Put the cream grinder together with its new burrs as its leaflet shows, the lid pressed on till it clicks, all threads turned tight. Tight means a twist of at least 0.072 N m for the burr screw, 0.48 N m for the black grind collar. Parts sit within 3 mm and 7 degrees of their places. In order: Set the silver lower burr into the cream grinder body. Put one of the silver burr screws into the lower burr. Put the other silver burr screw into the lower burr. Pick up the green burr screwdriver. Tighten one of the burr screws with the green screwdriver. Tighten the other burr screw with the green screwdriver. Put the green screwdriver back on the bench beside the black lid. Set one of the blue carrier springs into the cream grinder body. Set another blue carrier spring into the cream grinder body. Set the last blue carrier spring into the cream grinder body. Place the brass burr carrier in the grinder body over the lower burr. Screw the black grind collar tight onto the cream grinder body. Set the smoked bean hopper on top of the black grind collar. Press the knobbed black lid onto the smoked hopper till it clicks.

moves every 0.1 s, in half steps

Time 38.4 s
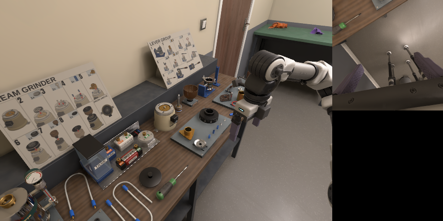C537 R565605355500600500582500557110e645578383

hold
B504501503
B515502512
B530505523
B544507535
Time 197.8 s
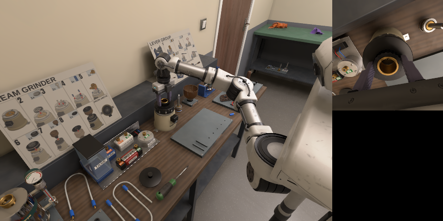C537 R496637447499600499576501565056e578599414

R500500500500500500490
R500500500500526500490
R500502500500572500500
R500502500500608500500
R500502500500620498500
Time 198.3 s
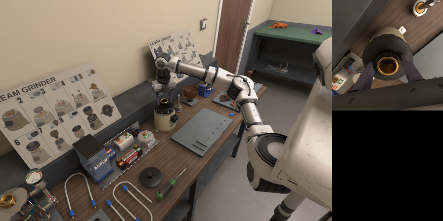C537 R496637447499600500598501520056e579598414

R500502500500622498500
R500502500500622498500
R500502500500624498500
R500502502500624498500
R500502502498624498500
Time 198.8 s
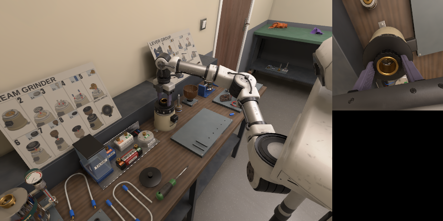C537 R496637447499600500565501424056e579594413

R500502502498622498500
R500502502498622498500
R500502502498624498500
R500502502498624498500e494472491
R500502502498624498500
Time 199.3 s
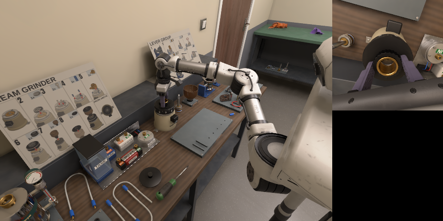C537 R496637447499600501476500403056e579589411

R500502502498622498500e495488495
R500502502498622500500e498504502
R500502502500624500500
R500502502500624500500e500504502
R500502502500624500500e500506502
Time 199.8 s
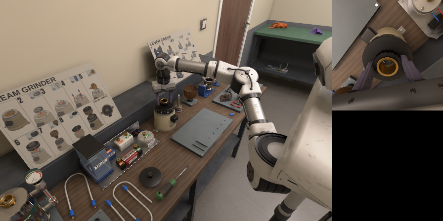C537 R496637446500600500404500473056e579586410

R502502502500622498500
R502502502500624498500e498502502
R502502502500624498500
R502502502498624498500e498498500
R502502502498622498500e498506502
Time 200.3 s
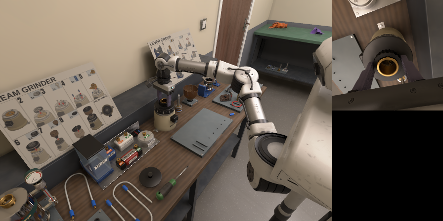C537 R496637446499600500437500578056e579586410

R502502502498622498500
R502502502498624498500e498496498
R502502502498598498500
R502502502498554498500
hold
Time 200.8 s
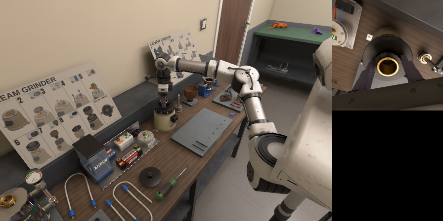C537 R496638447499600500508500600056e579585410

hold
hold
R502502502498500498512
hold
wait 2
R500500498498498500500
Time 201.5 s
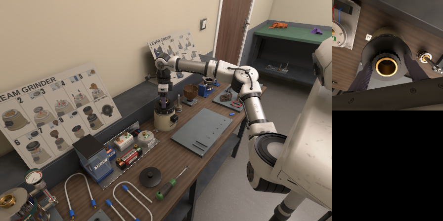C537 R496638447500600500509500600068e579585410

hold
R500500500500476500500
R500498500500434500500
R500498500500400500500
R500498500500388502500
